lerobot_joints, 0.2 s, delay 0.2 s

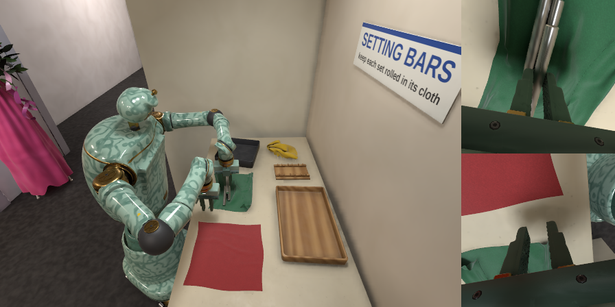R joints 106 48 -89 128 130 -112 29, 411 -175 67, -1 0 -100, -100 5 1, 23. L joints 104 11 -90 93 -124 110 138, 483 -6 51, -1 0 -100, 100 5 -1, 14. Torso joints 226. Base. Camera 577 -815 786, -7 82 -57, 100 5 -5
{"right_j1.pos": 106.3, "right_j2.pos": 47.8, "right_j3.pos": -88.9, "right_j4.pos": 127.5, "right_j5.pos": 130.5, "right_j6.pos": -111.6, "right_j7.pos": 29.0, "right_grip.pos": 20, "left_j1.pos": 103.8, "left_j2.pos": 11.3, "left_j3.pos": -89.6, "left_j4.pos": 92.6, "left_j5.pos": -124.3, "left_j6.pos": 110.4, "left_j7.pos": 138.2, "left_grip.pos": 12, "t1.pos": 225.6, "forward.pos": 0.0, "left.pos": 0.0, "turn_left.pos": 0.0}

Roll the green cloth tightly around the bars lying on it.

{"right_j1.pos": 106.3, "right_j2.pos": 47.8, "right_j3.pos": -88.8, "right_j4.pos": 127.6, "right_j5.pos": 130.5, "right_j6.pos": -111.5, "right_j7.pos": 29.0, "right_grip.pos": 20, "left_j1.pos": 103.5, "left_j2.pos": 9.8, "left_j3.pos": -90.7, "left_j4.pos": 84.7, "left_j5.pos": -123.8, "left_j6.pos": 108.5, "left_j7.pos": 132.0, "left_grip.pos": 8, "t1.pos": 225.6, "forward.pos": -0.2, "left.pos": 0.2, "turn_left.pos": 0.0}
